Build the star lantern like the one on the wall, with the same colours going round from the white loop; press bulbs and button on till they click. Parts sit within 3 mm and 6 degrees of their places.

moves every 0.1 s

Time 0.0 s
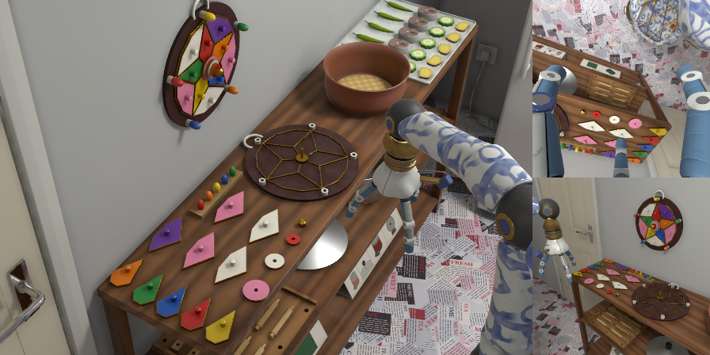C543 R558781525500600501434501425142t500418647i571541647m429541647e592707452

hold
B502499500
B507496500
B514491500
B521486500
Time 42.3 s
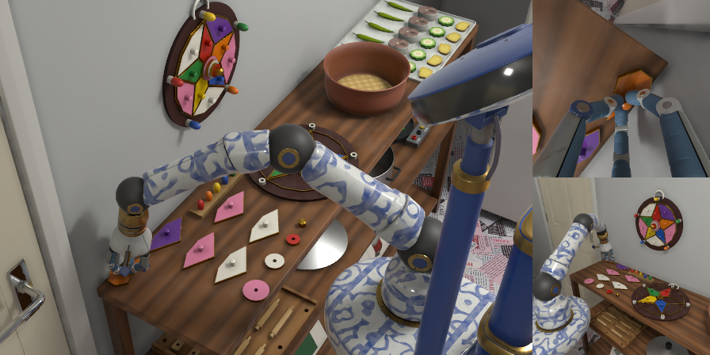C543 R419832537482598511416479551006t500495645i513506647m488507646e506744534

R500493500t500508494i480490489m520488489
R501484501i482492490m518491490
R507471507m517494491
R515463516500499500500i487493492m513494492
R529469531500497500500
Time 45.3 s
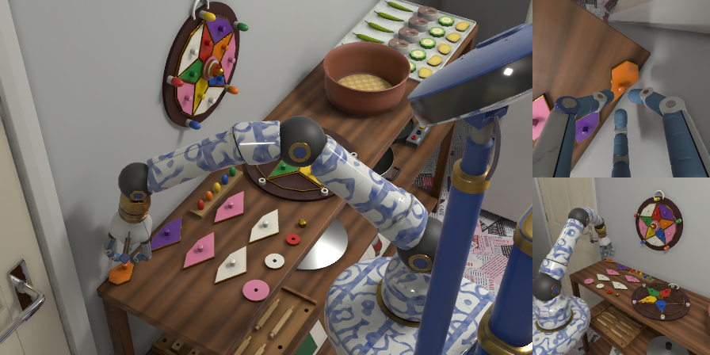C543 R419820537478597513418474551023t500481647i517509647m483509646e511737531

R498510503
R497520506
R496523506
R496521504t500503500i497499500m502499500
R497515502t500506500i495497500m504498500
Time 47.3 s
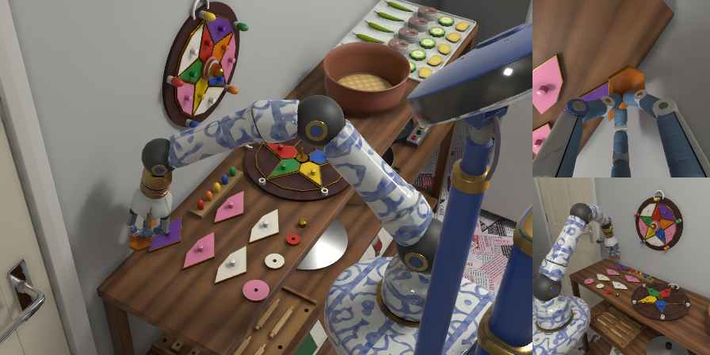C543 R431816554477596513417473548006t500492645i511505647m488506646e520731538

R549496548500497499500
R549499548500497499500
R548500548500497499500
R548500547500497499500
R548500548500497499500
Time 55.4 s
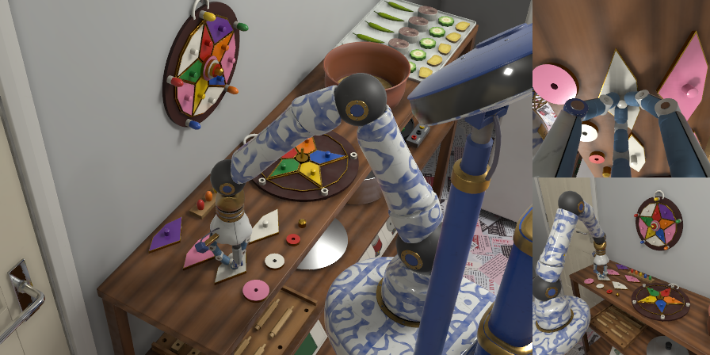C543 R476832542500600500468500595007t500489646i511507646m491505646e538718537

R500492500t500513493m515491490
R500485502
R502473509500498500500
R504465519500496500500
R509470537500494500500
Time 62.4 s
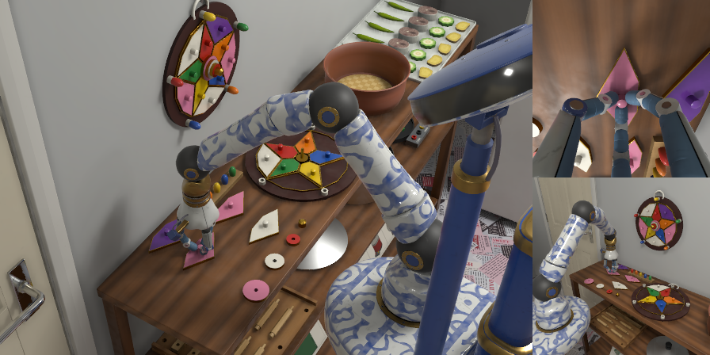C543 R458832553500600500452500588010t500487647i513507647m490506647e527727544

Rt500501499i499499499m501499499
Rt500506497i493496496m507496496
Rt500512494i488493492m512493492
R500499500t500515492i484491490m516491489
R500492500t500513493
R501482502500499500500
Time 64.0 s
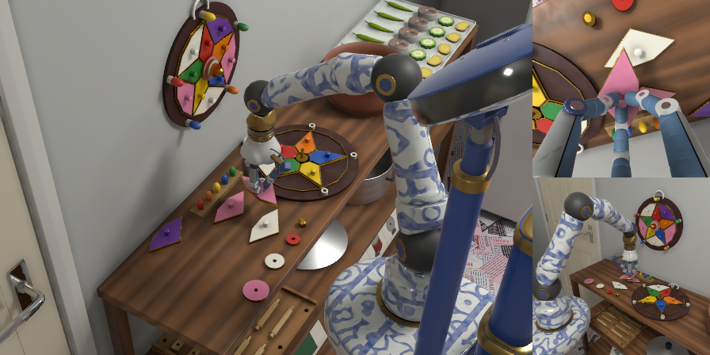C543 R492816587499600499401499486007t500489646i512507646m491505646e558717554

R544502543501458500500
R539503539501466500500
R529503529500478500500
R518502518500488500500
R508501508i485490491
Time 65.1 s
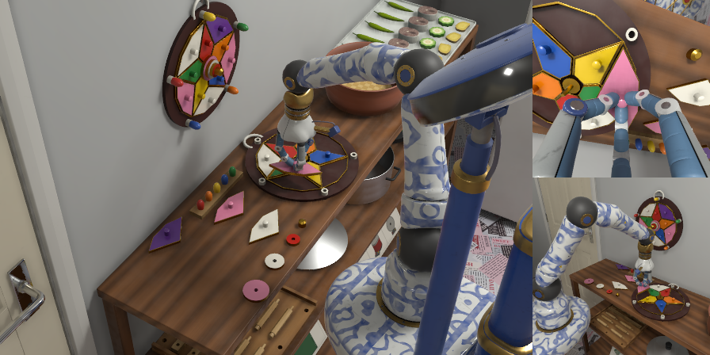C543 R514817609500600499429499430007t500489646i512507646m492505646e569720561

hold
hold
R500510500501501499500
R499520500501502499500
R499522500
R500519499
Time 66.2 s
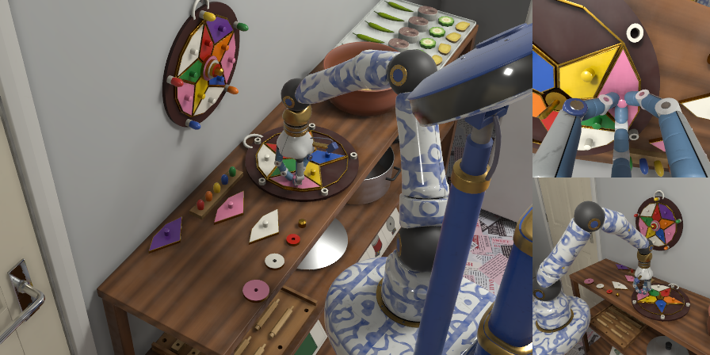C543 R514830608501600500427501431007t500488646i512507646m491505646e567723566

R500499500t500499500i501500500m499500500
Rt500499500i501501500m499501500
R500498500t500498500i501501500m499501500
R500498500i502501500m498501500
R500497500t500495500i504502500m494503500
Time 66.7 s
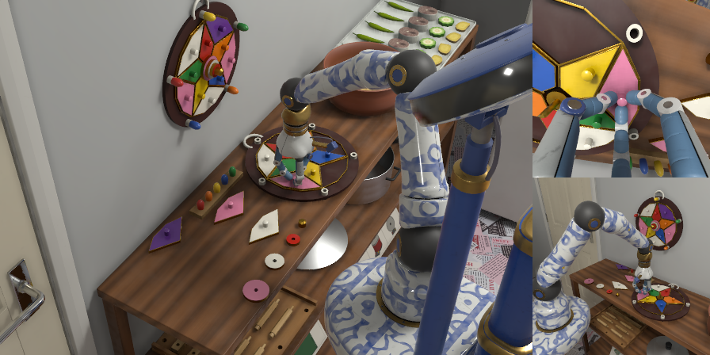C543 R514829608501600500427501431013t500486647i514508646m489507646e566723565

Ri504502500
Ri502501500
hold
hold
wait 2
R500493500
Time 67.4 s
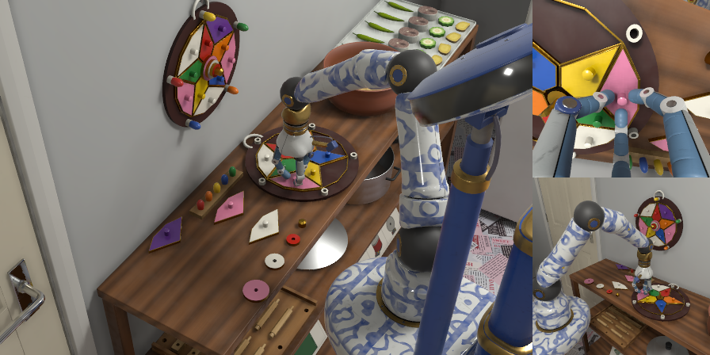C543 R514828608501600500427501431022t500481647i517510646m484509646e567723565

R499486498500499500500
R493480487500491500500
R486478474500481501500
R481483464500469501500e503491486
R479491459500460500500
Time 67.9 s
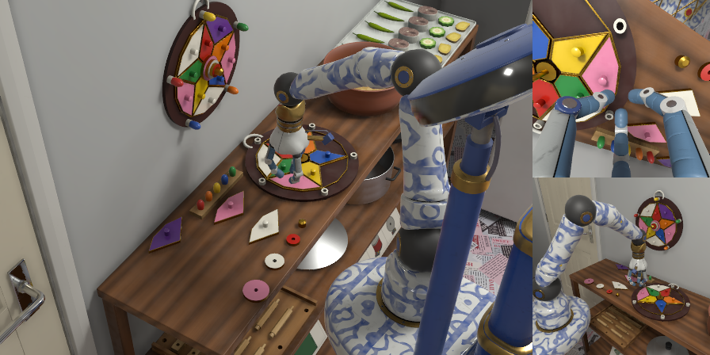C543 R508819599501600501448501414022t500481647i517510646m484509646e568719558

R478497459499456500500
R478500459499456501500
R479502461499460501500
R481502464499467500500
R486502473499478500500
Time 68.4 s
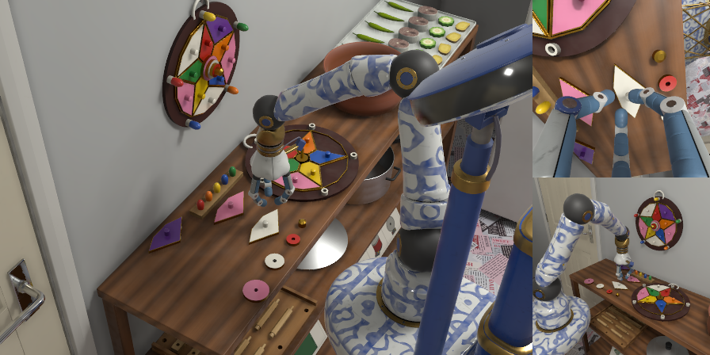C543 R497819577500600501521501402022t500481647i517510646m484509646e565718557

R491502483499488501500
R496501492
R499500498499499500500
hold
R500500500500500500500
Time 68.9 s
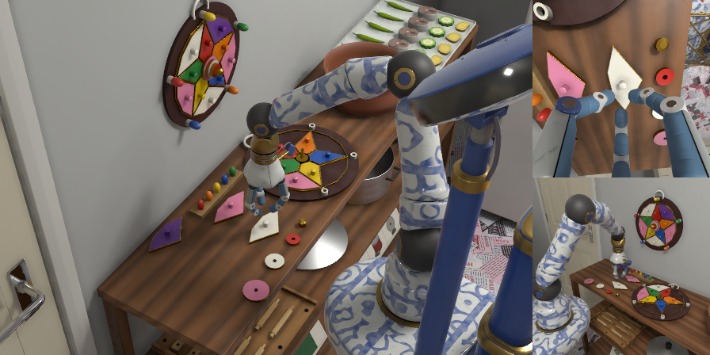C543 R494820573500600500532500405022t500481647i517510646m484509646e564718558

R500502500
R502512500
R504522500
R503524499
R501521500t500503500i498499500m502499500
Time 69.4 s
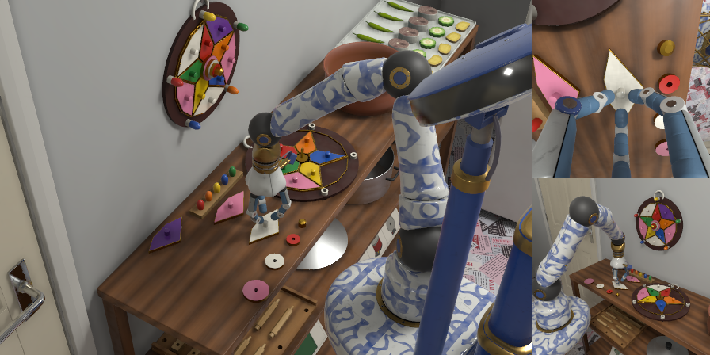C543 R495827573500600500532500405022t500481647i517510646m484509646e562720560

R501515500t500505500i496498500m504498500
R501510500t500505500i496498500
R500505499t500505500i496498500m504498500
Rt500505500i496498500m504497500
Rt500505500i496498500m504497500
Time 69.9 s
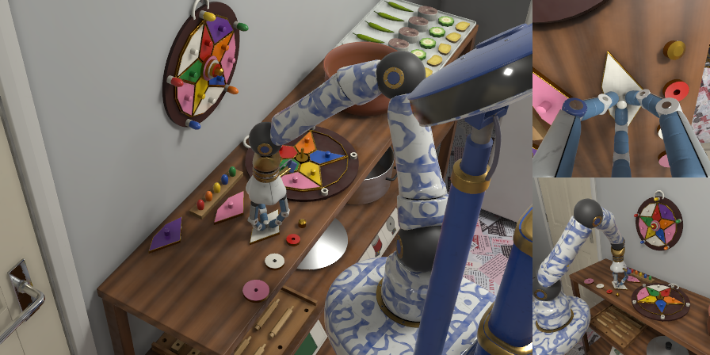C543 R495832572500600500532500405011t500488647i512507647m488507647e560722562

Rt500500499i495497500m500499500
Rt500505497i494496496m506496496
Rt500510494i489493492m513493492
Ri490494493
hold
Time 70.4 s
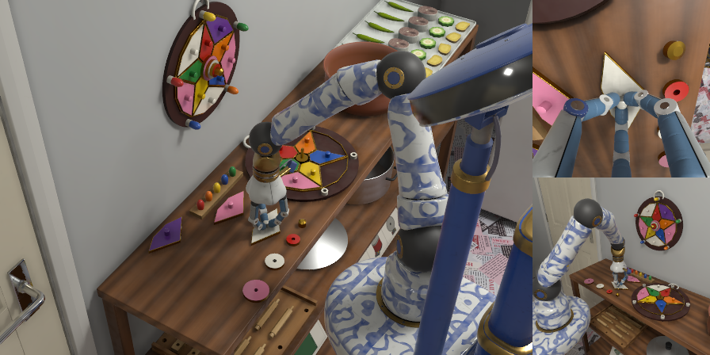C543 R495832572500600500532500405008t500489646i511506646m489507646e560722562

R500496500t500509496m511493493
R500489501
R503478504500506500500
R509467509500516500500
R515467516500528500500i489494493m512492493
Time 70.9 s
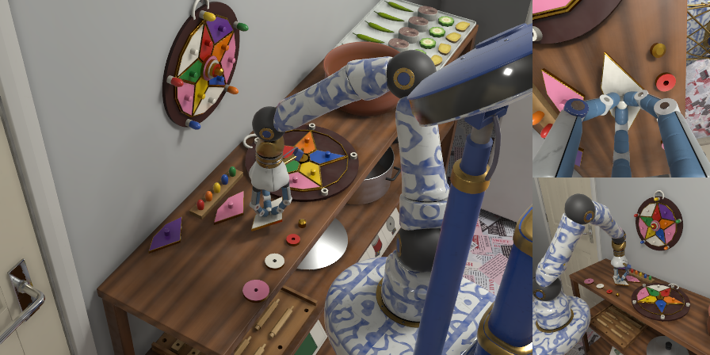C543 R498821575500600500516500401007t500489646i511506646m489507646e564718557

R521476522500540499500t500511495i487493493m513491492
R523487526500547499500t500512494i486493492m515490491e509492486
R522493525500548500500t500512493i485492491m515490490
R522497523500548500500
R521499522500548499500
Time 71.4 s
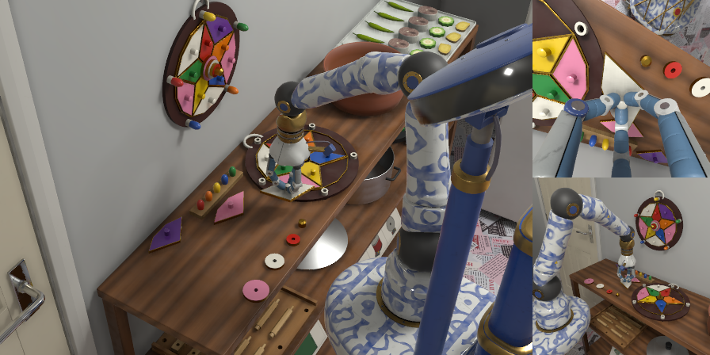C543 R510816588499600500435500424007t500490646i510506646m489506646e569713549

R520500522500549499500
R519500521500549499500
R519499521500549499500
R520499521500548500500
R520500521500549500500
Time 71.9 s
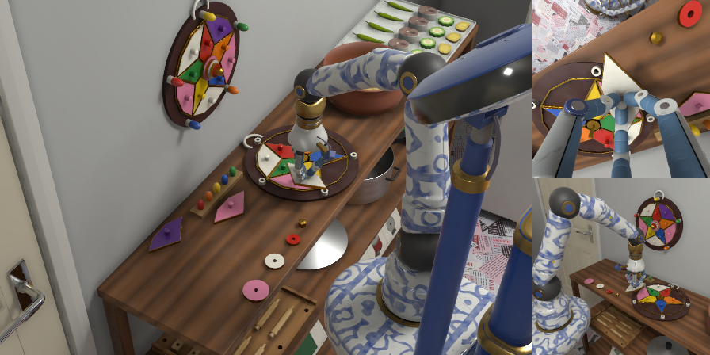C543 R520816598500600500400500497007t500490646i510506646m489506646e569713547

R520500521500548499500
R521501523500549499500
R522501524500548499500
R523501525501547499500e504504510
R524503526501543499500e505505511
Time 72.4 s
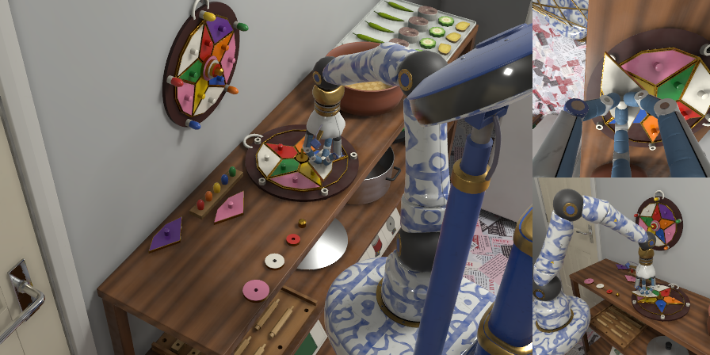C543 R533817612500600500441500581007t500490646i510506646m489506646e569714551

R522503523500534500500e503505510
R516502517500523500500
R510501510501512500500
hold
hold
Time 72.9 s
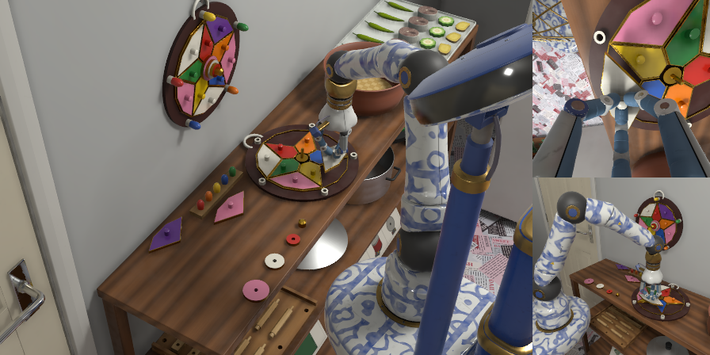C543 R539817619500600500468500595007t500490646i510506646m489506646e570716554

R500500500500500500500
R500500500
R500505499500502500500
R500514497501504499500
R500520498501504499500
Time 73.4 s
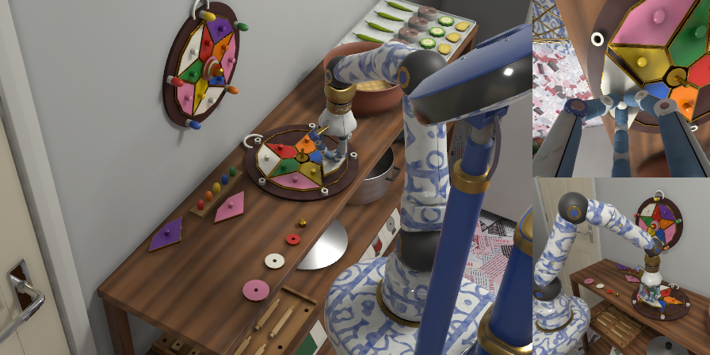C543 R539822618501600501471499596007t500490646i510506646m489506646e570716555

R500521499500503499500
R500517499
R500512499
R500507500
R500505500
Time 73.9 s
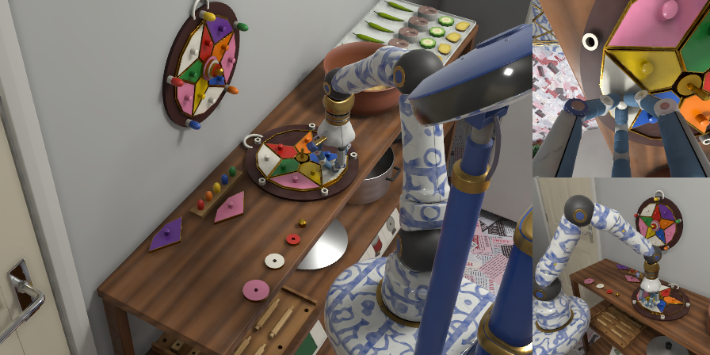C543 R539829618501600501473500596007t500490646i510506646m489506646e568719559

R500503500t500506498i492496496m508494496
Rt500501500i499500500m501500500
R500499500t500499500i501500500m499500500
Rt500499499i501501499m499501499
R500498500t500498499i502501499m498501499
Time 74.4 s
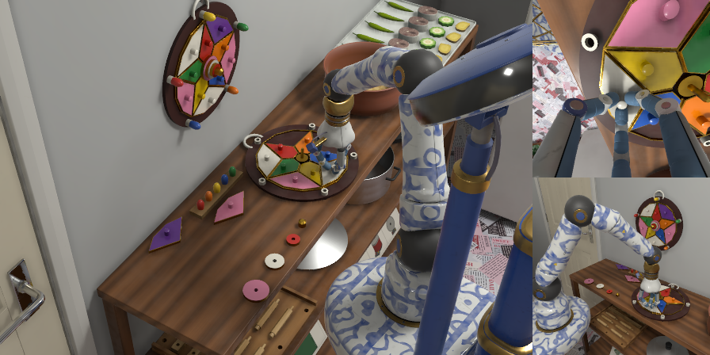C543 R539829618501600501473500596011t500488646i512507646m488508646e568719559

R500497500t500497499
Rt500494500i504502500m496502500
Ri503502501
Rt500496501
hold
hold
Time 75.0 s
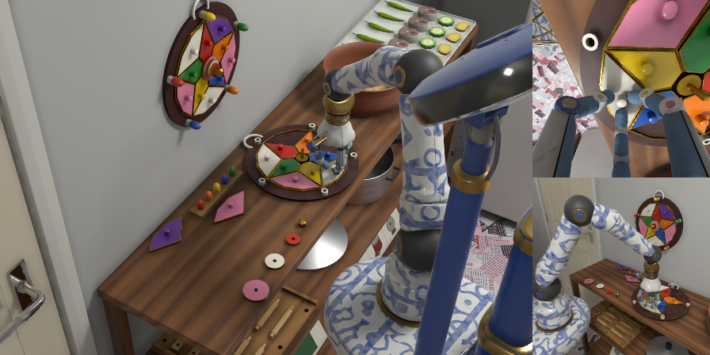C543 R539829618501600501473500596021t500481646i516509646m484510646e568719559

R500492500i501500500
R497484498
R482478491500499501500
R464478484500497501500
R449485478500495500500
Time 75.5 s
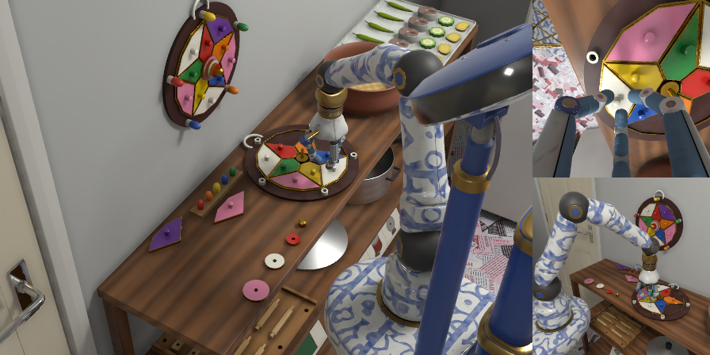C543 R533821615500600501472499596022t500481647i516509646m484510646e566716554

R441493474499494500500
R437498471499493500500
R436500470499492500500
R436500471500492501500e475510507
R438501472500493501500
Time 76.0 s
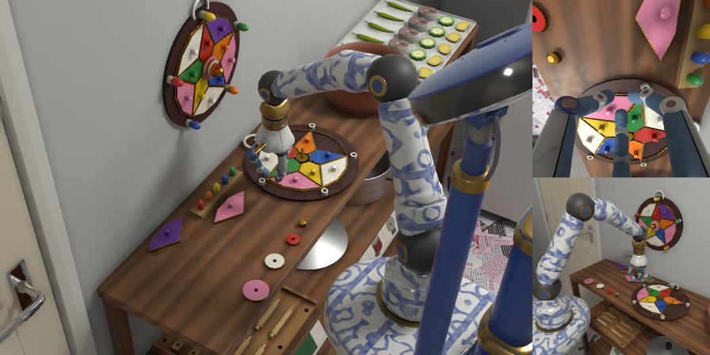C543 R497819599501600500459500591022t500481647i517509647m484510646e554719554

R443502474499494501500
R449503476499495501500
R464502484500497501500
R478502490
R490501495
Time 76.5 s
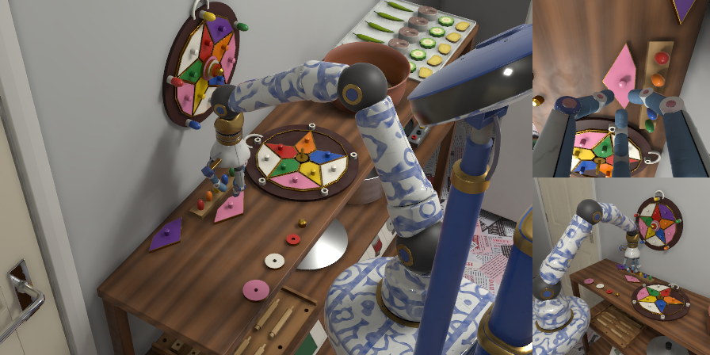C543 R474820589501600500453500588022t500481647i517509647m484510646e541725556

hold
hold
hold
R500500501500499500500
hold
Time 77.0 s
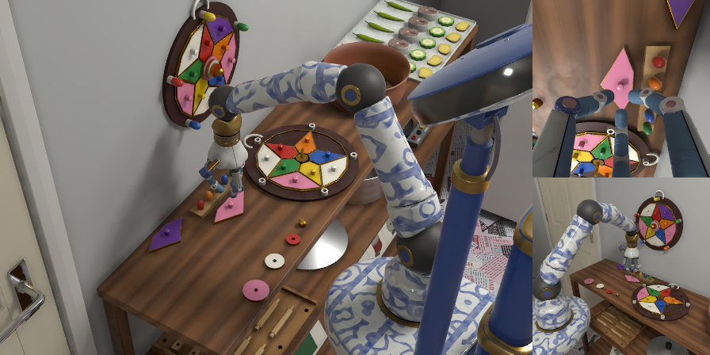C543 R474820588500600500453500588022t500481647i517509647m484510646e541725556

R501506500
R502517500
R502523500
R501523500
R501518500t500505500i496498500m503498500
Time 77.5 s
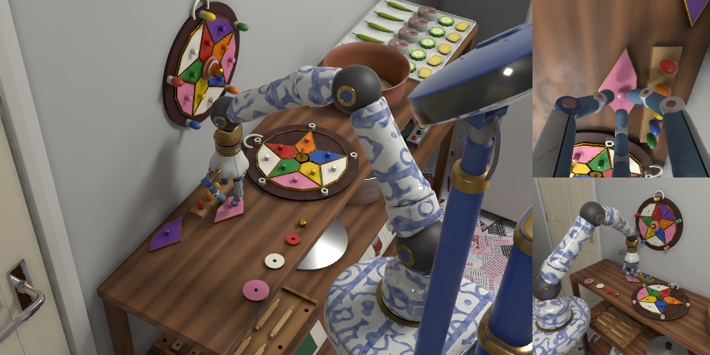C543 R474828588500600500452500588022t500481647i517509647m484510646e539727558

R500513500
R500508500t500505500i496498500m503498500
Rt500505500i495498500m504498500
Rt500505500i496498500m504498500
Rt500501500i498499500m504498500
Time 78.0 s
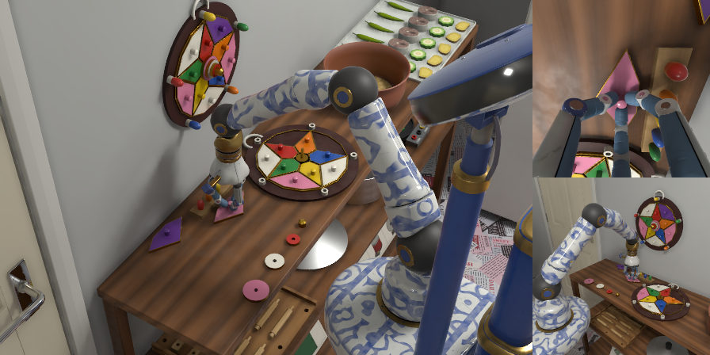C543 R474832589500600500452500588011t500487647i512507647m488507646e538729559

Rt500499499i500500499m504497500
Rt500506497i493495496m505497497
Rt500512495i487492493m510494494
Rt500512495
R500499500m510494494
R500493500i488492493
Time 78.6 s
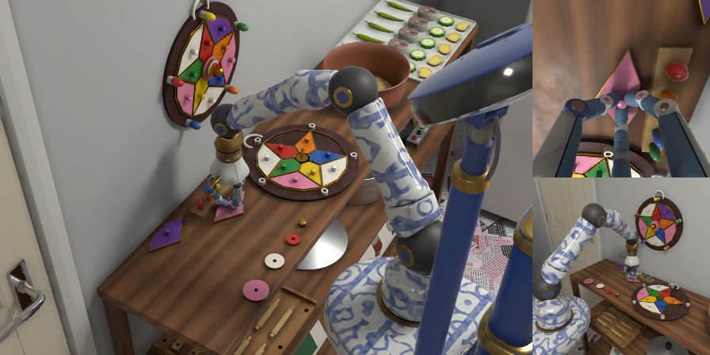C543 R474832589500600500452500588008t500489647i511507647m490506646e538729559

R501485501500501500500
R506473505500504500500
R513465512500510500500
R526469525500520500500
R538480536500530500500t500511495i487491492m512493493e522490501
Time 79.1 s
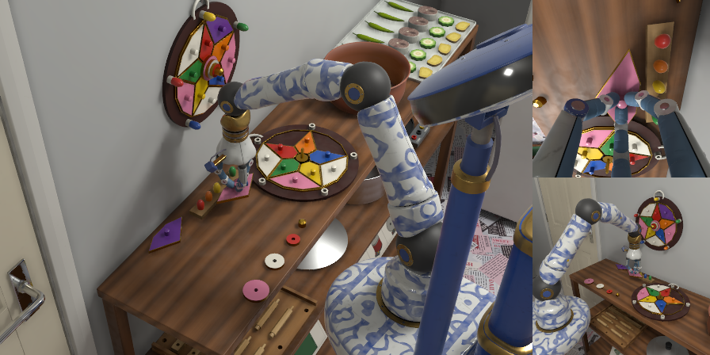C543 R478820592500600500462500592008t500489647i511507647m490506646e544723556

R546490542500538500500t500509496i488491493m510494494
R547496543500543499500t500510495i487491492m511494493
R545499541500545499500t500511494i486490491m512493492
R543500540500545499500t500513493i484489490m514492491
R544500540500545499500i484489489
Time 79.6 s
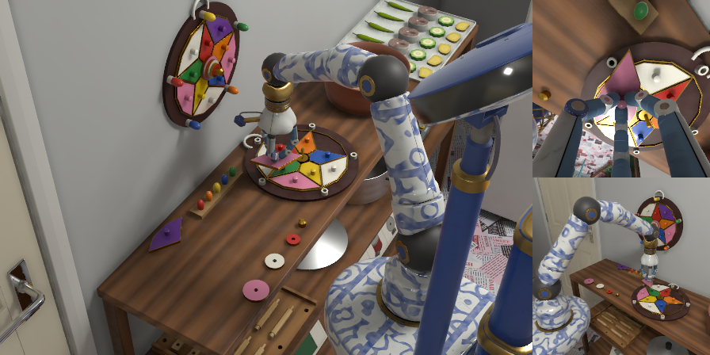C543 R505816616500600500543500590007t500489647i511507647m490506646e552722559

R544500541500545499500
R546501542500543500500
R546501541501540500500
R542502538501533499500
R535503533500525499500e509513518
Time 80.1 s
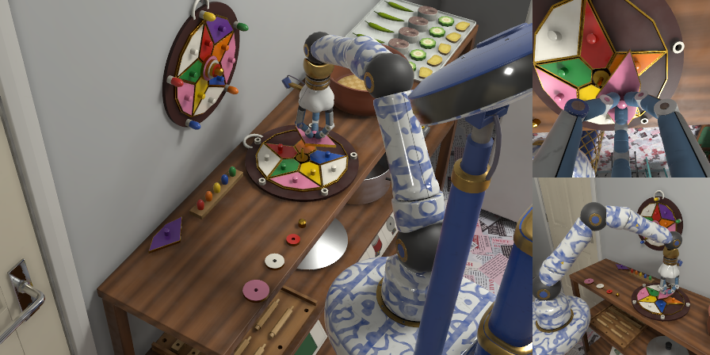C543 R529817638500600499594501535007t500489647i511507646m490506646e556726567

R525503523500516499500
R516502514501508500500t500511495i487490492m512494493
R507500506501503500500t500509495i489491493m510495494
hold
R499500500
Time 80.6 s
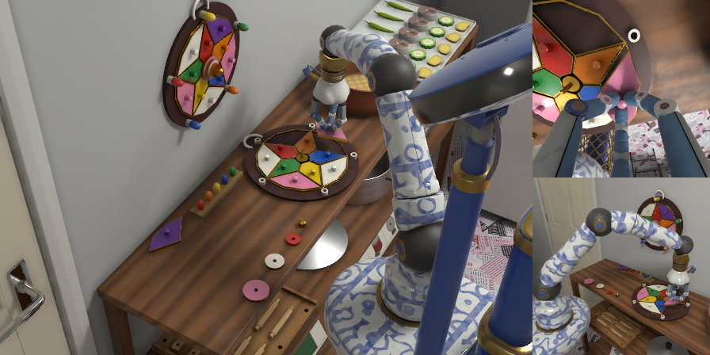C543 R537818645500600499598500519008t500489647i511507647m490506646e558730571

hold
hold
hold
R500509499501498500500
R501518499502497500500
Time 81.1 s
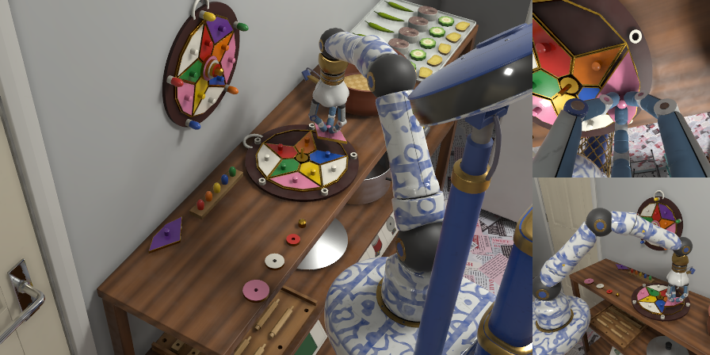C543 R537820645500600501598500521008t500489646i511507646m490506646e558730571

R501521499
R501519499501499500500t500510495i488491493m511495494
R500514500m510495494
R500510500
R500507500
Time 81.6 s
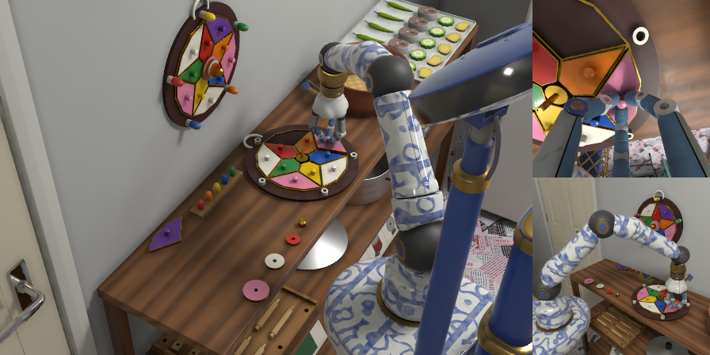C543 R537828645500600502597500523008t500489646i511507647m490506646e557732573

R500504500t500507497i491493495m508496496
Rt500502499i497498499m503499499
R500499500t500499500i501500500m499500500
Rt500499500i501501500m499501500
Rt500498500i502501500m499501500
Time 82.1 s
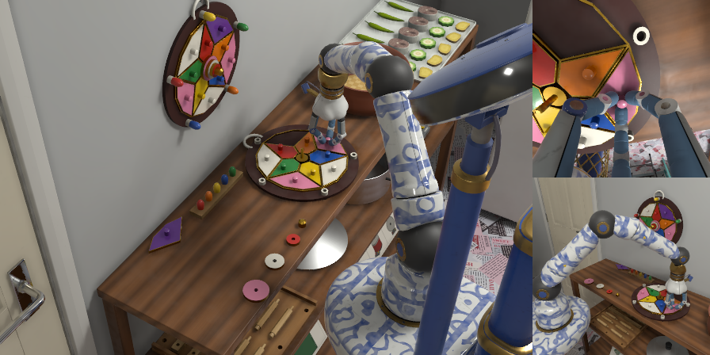C543 R537829645500600502597500523011t500487647i513508647m488507646e557732573

R500498500t500498499m498501499
R500497500t500494500i504502500m496502500
Rt500495500m495502500
R500499500m497502500
Rm498501501
hold
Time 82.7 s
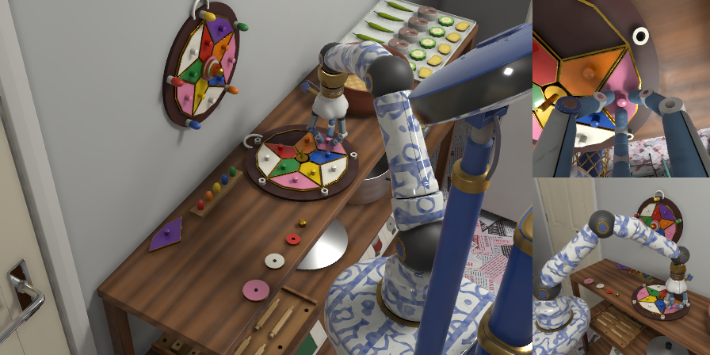C543 R537828645500600502597500523021t500481647i516510647m484509646e557732573

R500498500
R500492500
R498486497500499500500
R486481488500494500500
R472479476500488499500
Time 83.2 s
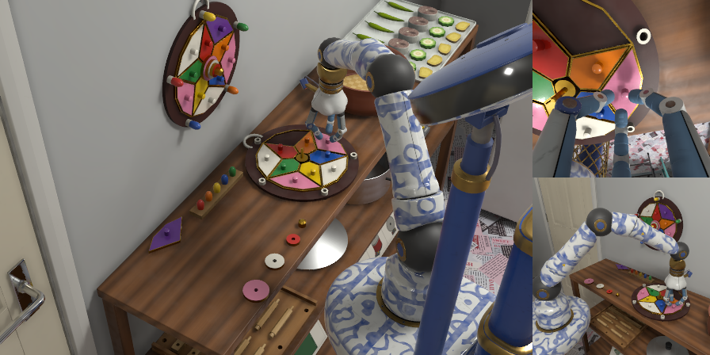C543 R534823643500600502596500526022t500481647i517510647m483510647e557729570

R460484466500479498500
R452492459500472497500
R449497456501467497500
R449499456502463498500e490492483
R450499457502460498500
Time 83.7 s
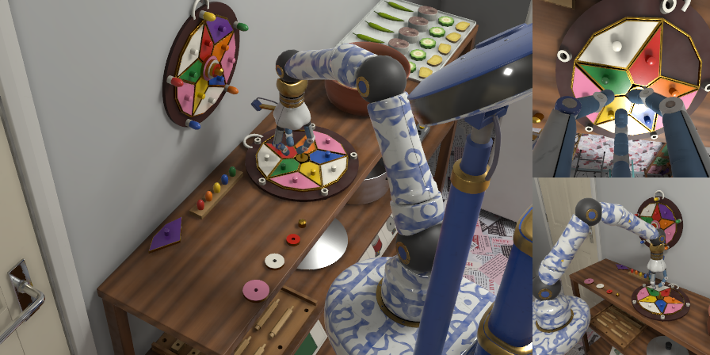C543 R509819622503600505570494572022t500481647i517510647m483510647e551722559

R449499457502458498500
R448500455503456499500
R450500456503456499500
R451500457503456500500
R450500457503456501500
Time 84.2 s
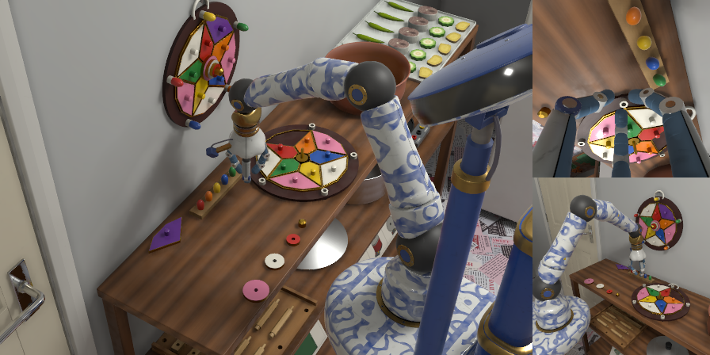C543 R482819598499599512495488599022t500481647i517510647m483510647e544721551

R451500457503458501500
R449500456503459502500e486506498
R449500456503462502500e484509501
R452501458502467502500
R455502461501472502500
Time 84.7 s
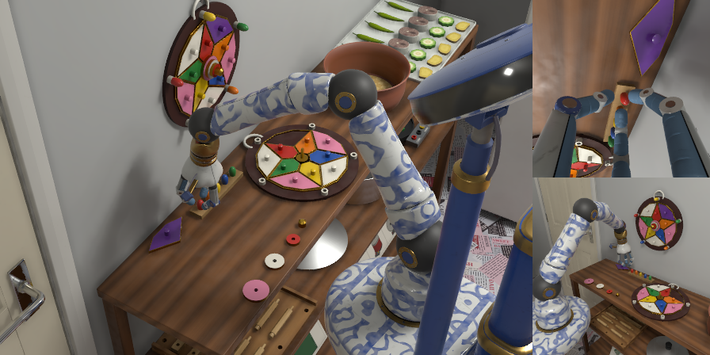C543 R454819575488598513431482570022t500481647i517510647m483510647e535725550

R461503467501478503500
R472502476501486502500
R483502485500493501500
R492501493
hold
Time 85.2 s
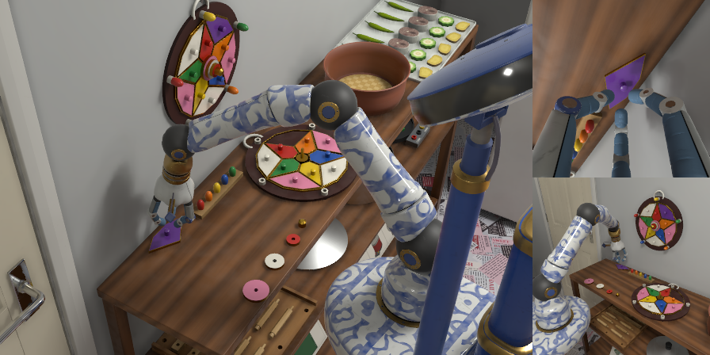C543 R441820564483598511416480551022t500481647i517510647m483510647e527730549

R500500500500500501500
R500500500
hold
R500501501
R498510502
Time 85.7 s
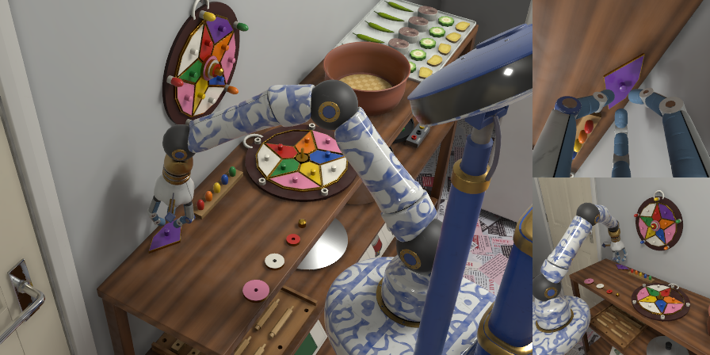C543 R440820564482598511417479551022t500481647i517510647m483510647e527730549

R496519503
R496523503
R497520502t500503500i496498500m503498500
R498515501t500505500i495497500m505497500
R498510501t500505500i494496500
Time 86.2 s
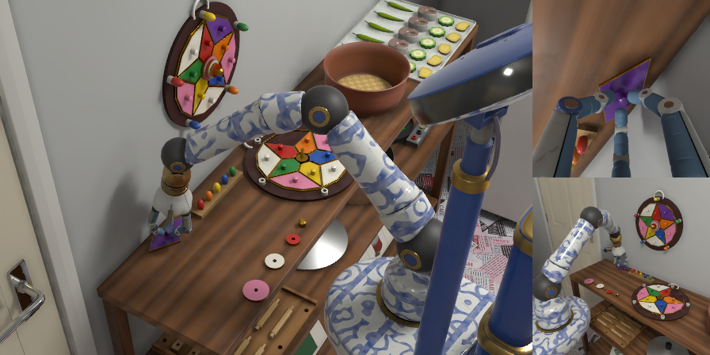C543 R438830565482598511416479551017t500483647i514509647m485508647e523734551

R499505501t500505499i494496499m505497499
Rt500505500i498499499m501499499
Rt500505500
Rt500504500
Rt500501500i497499499m503499499
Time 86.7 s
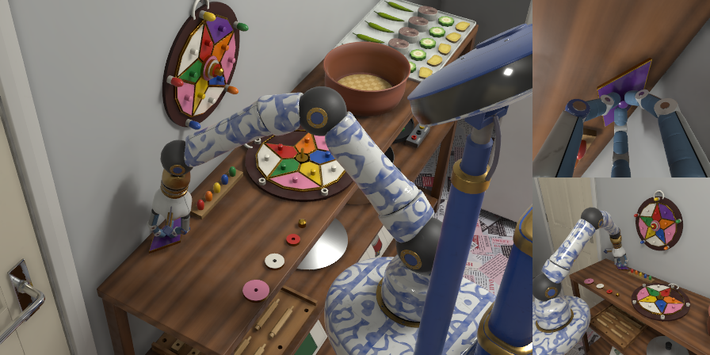C543 R438832565482598511417479551010t500490647i512507647m486507647e522735551

R500500500t500504497i490494495m509495496
Rt500509495i485491491m515492492
Rt500512493i482490489m518490490
R500496500m517492490
R500488500
